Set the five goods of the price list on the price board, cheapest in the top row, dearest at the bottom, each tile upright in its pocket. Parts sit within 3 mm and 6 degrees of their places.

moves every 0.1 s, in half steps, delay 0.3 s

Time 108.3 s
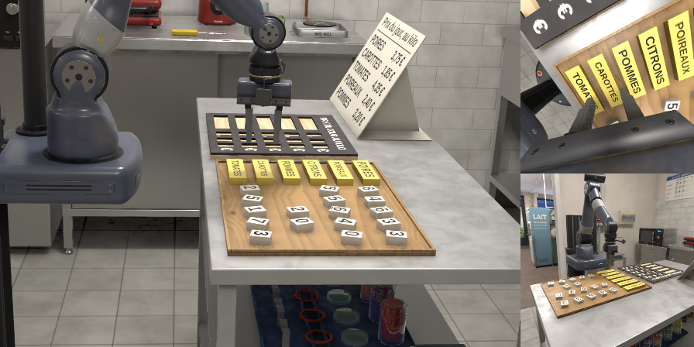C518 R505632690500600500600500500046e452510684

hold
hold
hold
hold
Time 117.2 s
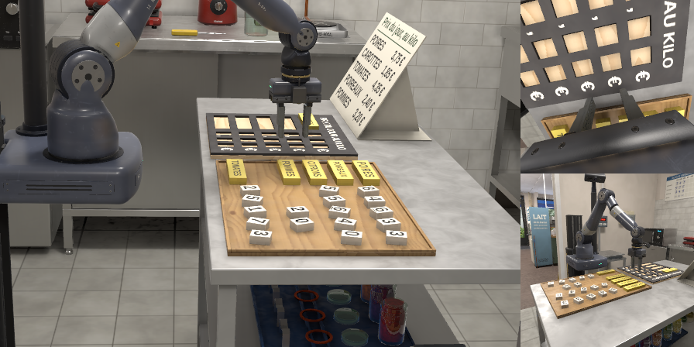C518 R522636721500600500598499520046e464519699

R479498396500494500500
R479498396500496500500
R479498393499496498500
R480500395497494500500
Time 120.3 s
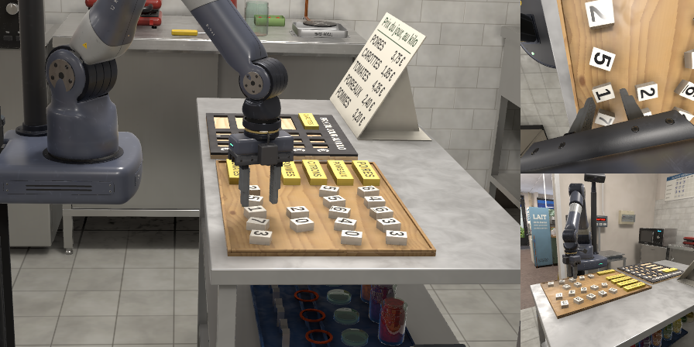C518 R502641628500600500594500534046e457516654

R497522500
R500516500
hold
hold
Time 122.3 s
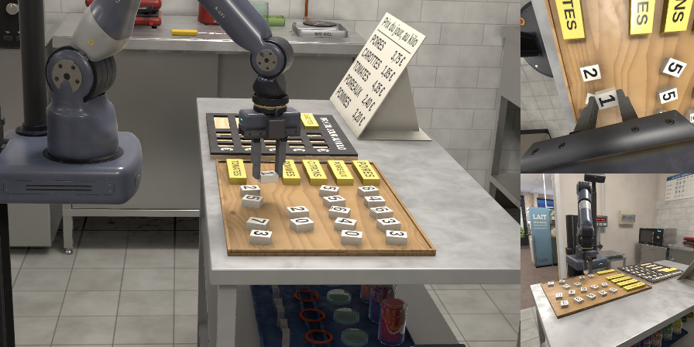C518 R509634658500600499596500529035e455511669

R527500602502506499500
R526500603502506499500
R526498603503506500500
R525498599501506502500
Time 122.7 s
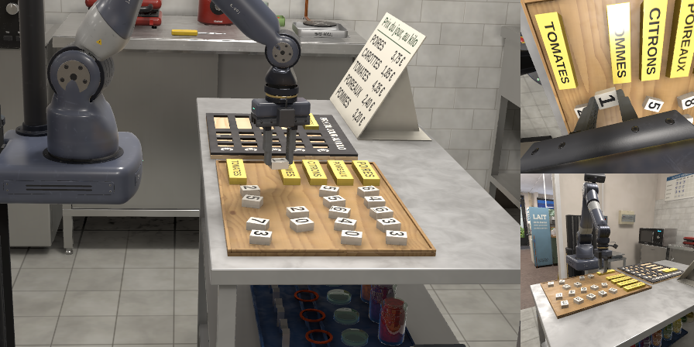C518 R515635680500600499597500525035e458513678

R526500601500506500500
R526500601502504499500
R525498599502504499500
R525498599502506499500
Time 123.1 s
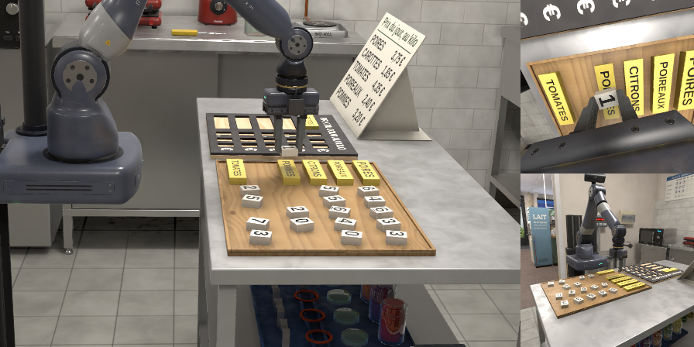C518 R521635702500600499598500520035e462516689

R526500601503506500500
R526500601503506500500
R525498599500506500500
R525498599500506500500
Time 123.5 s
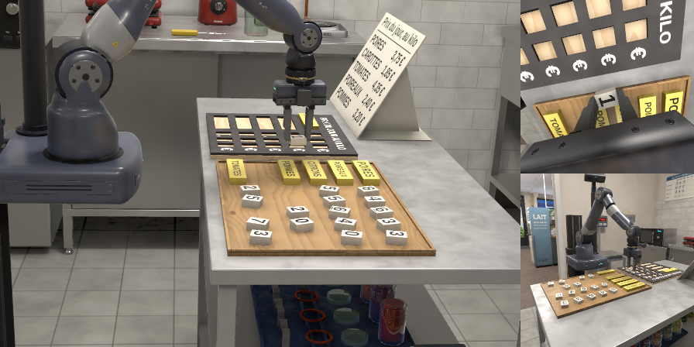C518 R527635724500600500599500516035e466521699

R525500602502506499500
R524500597502504499500
R524502595502504499500
R522510589502506499500
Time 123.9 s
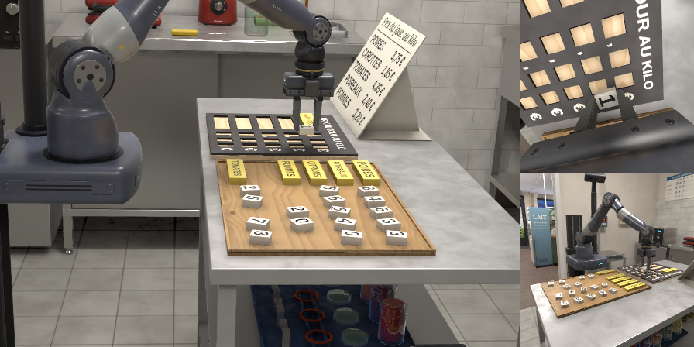C518 R532635744500600499599500512035e470529711

R518516574
R511522544501502502500
R505524519501502502500
R499516506502502499500
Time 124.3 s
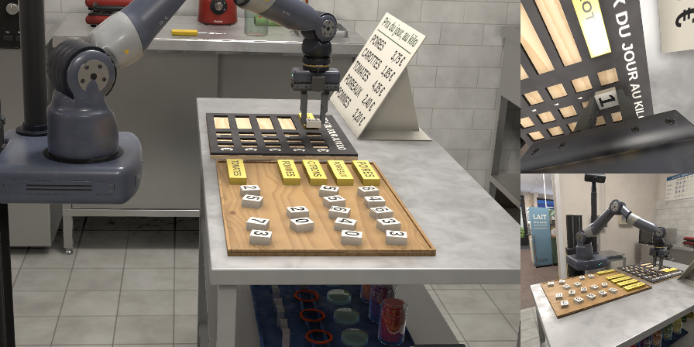C518 R538637763500600499600500509035e474540721

R498504501
hold
hold
hold
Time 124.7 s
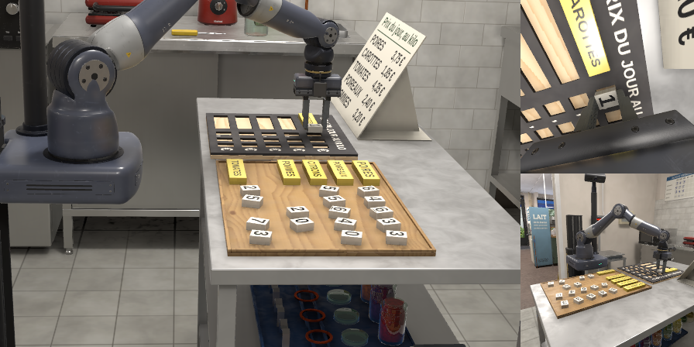C518 R538641766500600500600500508035e476543723

hold
R496498495
hold
R499496496
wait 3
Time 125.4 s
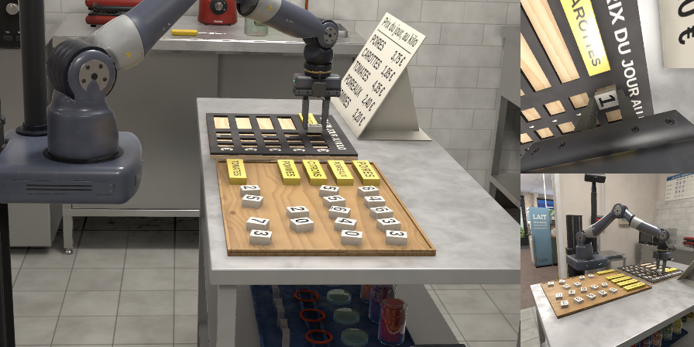C518 R538641766500600500600500508035e476543723

R496500498
R497504500
R497508500
R499510498
R499510498
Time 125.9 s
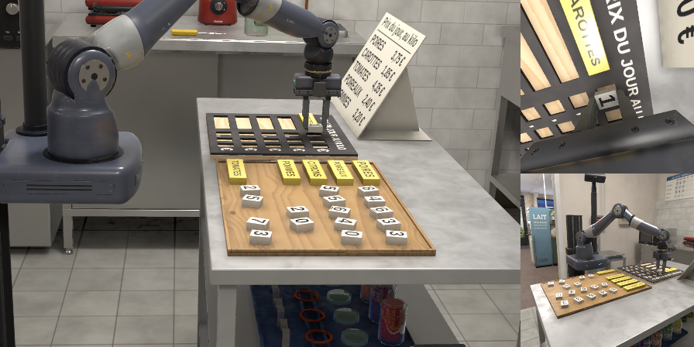C518 R538641765500600500600500508035e476543723

R499508498
R499510498
hold
hold
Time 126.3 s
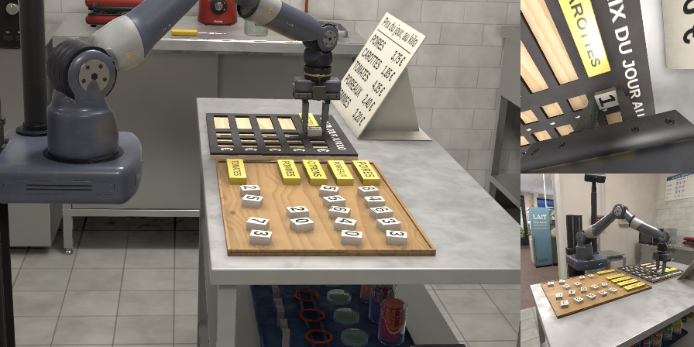C518 R538643766500600500600500508035e476545724

R498502497500500500511
hold
hold
R499498498
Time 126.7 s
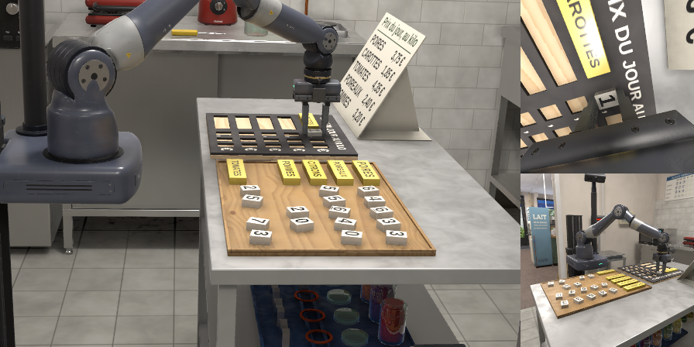C518 R538644766500600500600500508035e477545724

R499492498
R499478496
R501464484500498500500
R506462455500496500500
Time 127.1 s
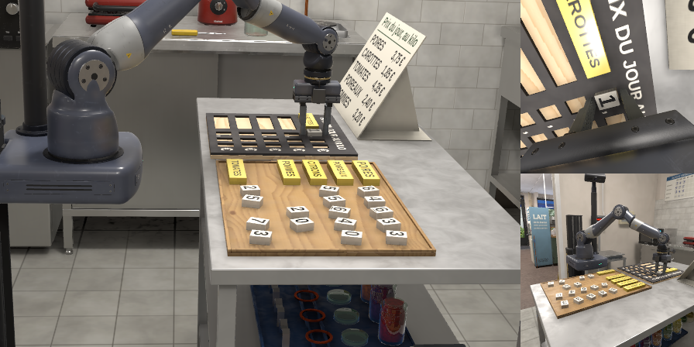C518 R538644766500600500600500508046e477545724

R513468428500492500500
R517478404500490500500
R519488395500490500500
R519494390500490500500
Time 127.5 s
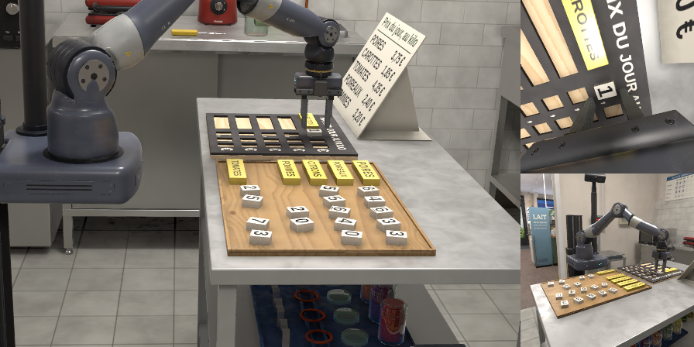C518 R540637757500600500599500511046e476539718

R521496391500490500500
R519498390499490498500
R519498390499490498500
R519498393500490500500
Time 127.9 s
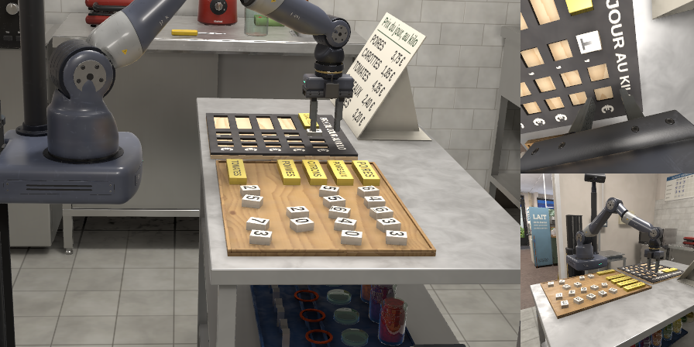C518 R544636737500600500598500518046e477534706

R521498391500490500500
R521498391500490500500
R519498393499490498500
R519498393499490498500
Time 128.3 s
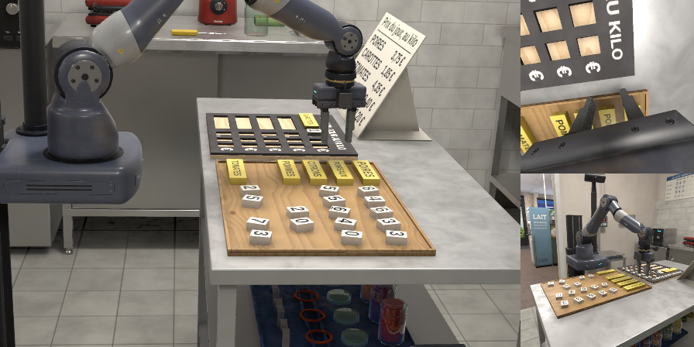C518 R549636711500600500597500526046e479531695

R519500390499490498500
R519500393500490500500
R519502395498490501500
R517506404497492500500
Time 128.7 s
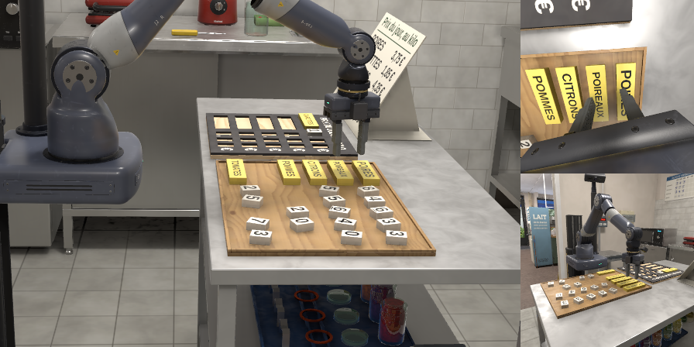C518 R553636690500600500595500533046e481532683

R514512419499492498500
R507518447500494500500
R504520472500496500500
hold
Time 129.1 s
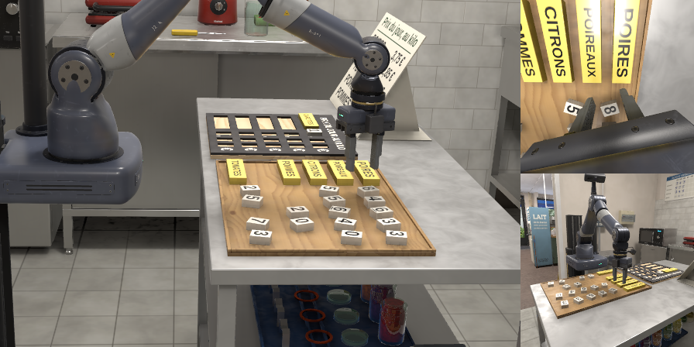C518 R557638667500600500592500540046e484536673

hold
hold
hold
hold
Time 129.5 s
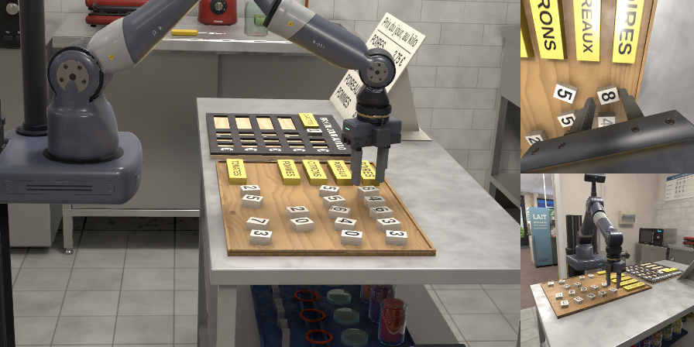C518 R558640663500600500591500542046e486538671

hold
hold
R498500501
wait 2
R499506496500502500500
R502514493500504500500
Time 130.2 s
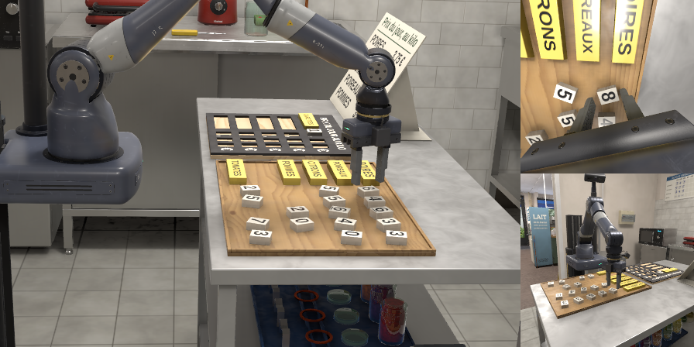C518 R558641663500600500591500542046e486538671

R501518494
R499516498
R497510500
R498504501
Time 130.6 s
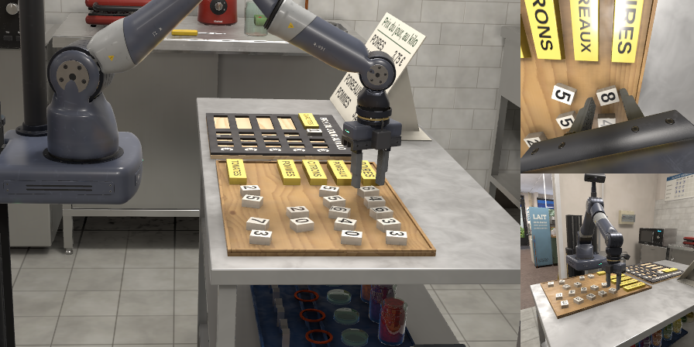C518 R558643662500600500592500540046e487540671

hold
R497498500500500500480
R499498498
hold
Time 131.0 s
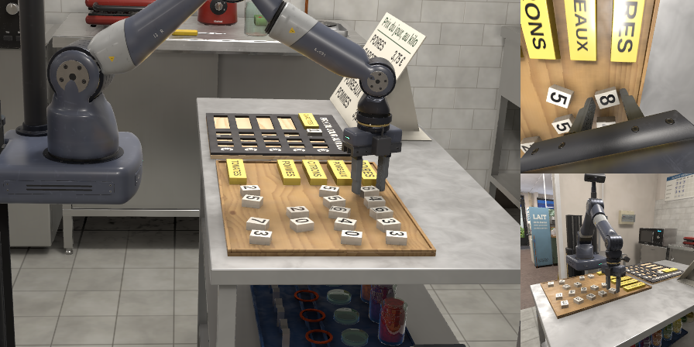C518 R558645663500600500592500540046e488541671

hold
hold
hold
R497490500
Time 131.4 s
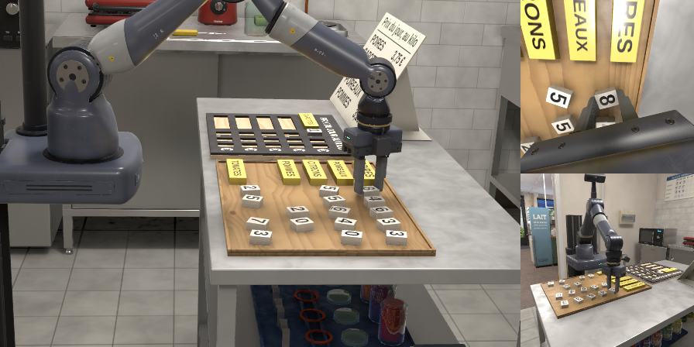C518 R558645662500600500592500540035e488541671

R497476502
R493462518500502500500
R488454547500506500500
R481458575500508500500
R477472595500510500500
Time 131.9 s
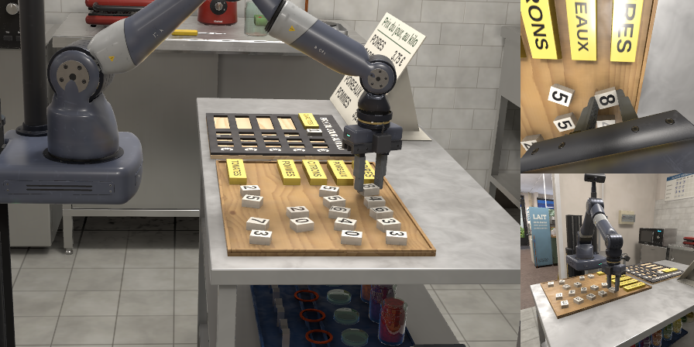C518 R558641664500600500592500539035e486538672

R475486607500512500500
R475494609500512500500
R474498608502510499500
R474498605503510500500
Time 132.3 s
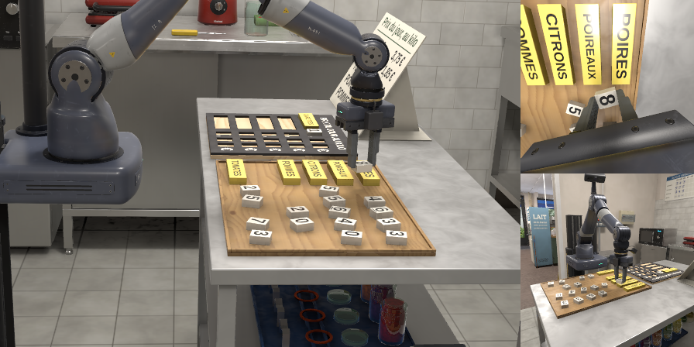C518 R554634683500600499595500532035e481532682

R474498608501510502500
R475498607500510500500
R475500607500510500500
R474498608503512500500
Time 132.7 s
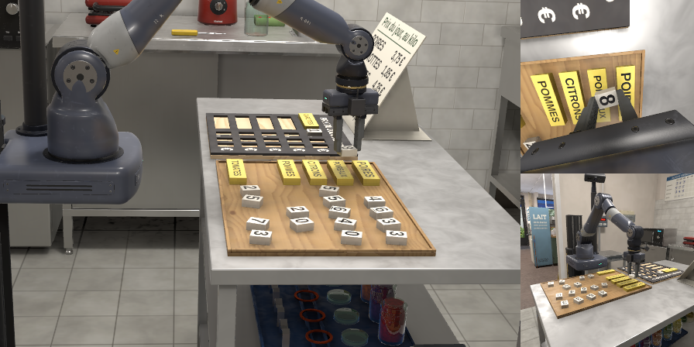C518 R549634707500600500597500525035e479530693

R474500608503512500500
R474500605500510500500
R476504604500510500500
R477512593502510499500
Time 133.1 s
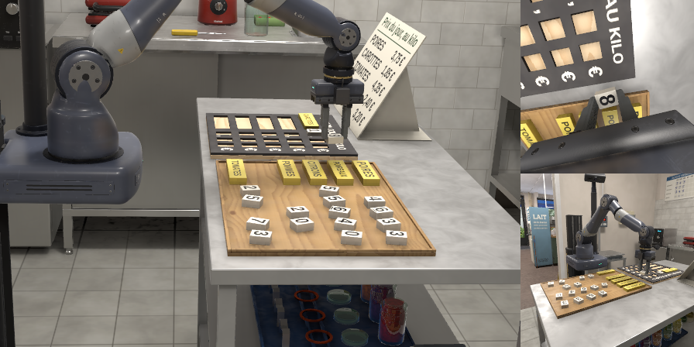C518 R545634728500600500599500517035e476532705

R482520566503508500500
R491526537
R495522514500502500500
R498510501
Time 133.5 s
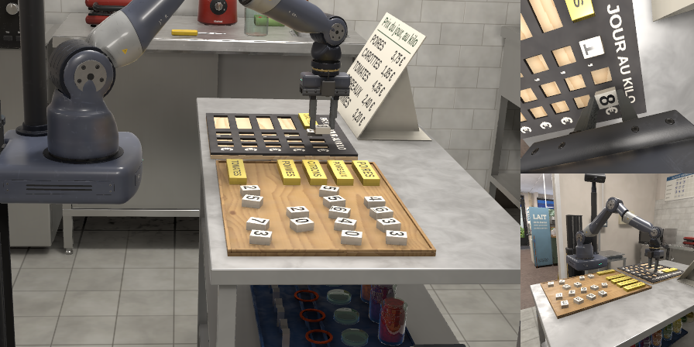C518 R540637749500600500600500510035e475536715

hold
hold
hold
hold
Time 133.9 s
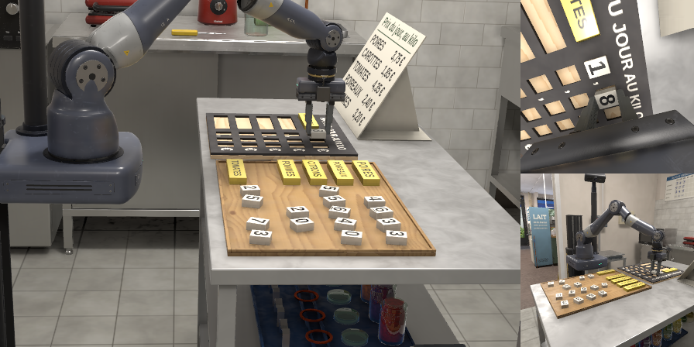C518 R539641753500600499600500508035e476538717

hold
R498496497
R498496494
hold
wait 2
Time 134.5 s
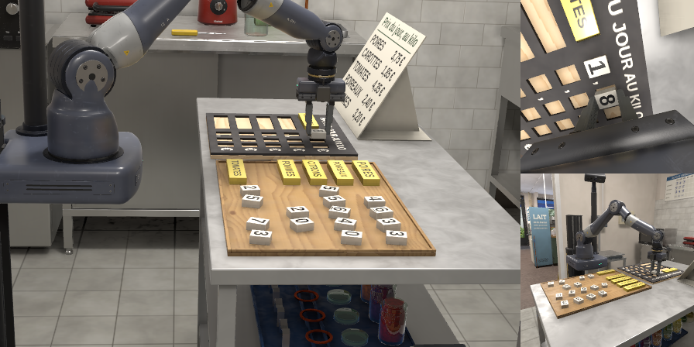C518 R539640752500600499600500508035e476538716

R497500500
R498504501
R498508501
R499508498
R499508498
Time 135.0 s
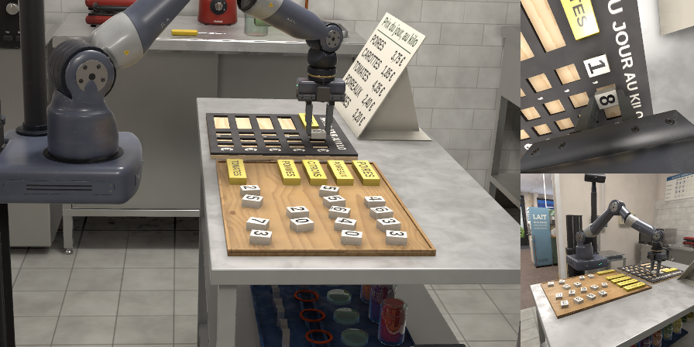C518 R539641752500600499600500508035e476538717

R499510498
R499510498
R498506497
hold
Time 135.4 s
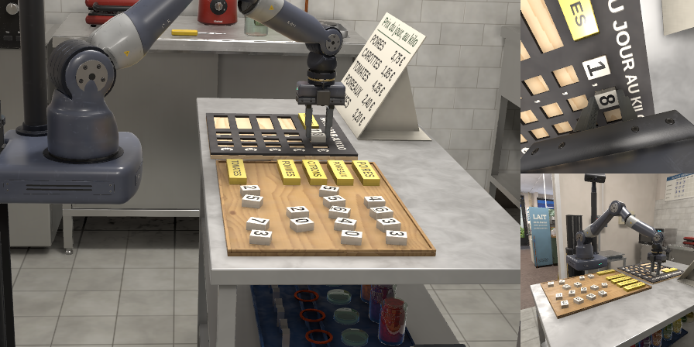C518 R539643752500600499600500508035e477540717

hold
R499498498500500500500
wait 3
R499498498500500500511
hold
hold
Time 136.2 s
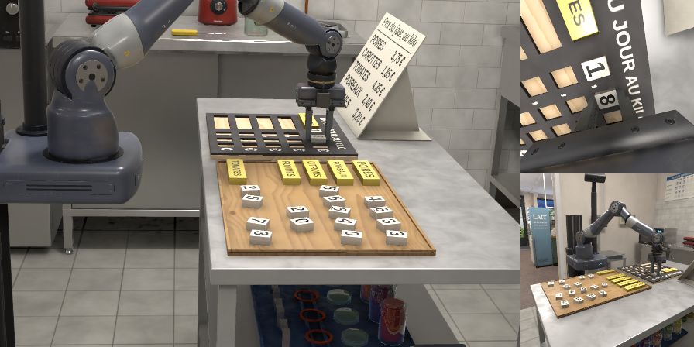C518 R539644752500600500600500508035e477540717

hold
R498496497
R496484495
R497470490
R498464461502504499500
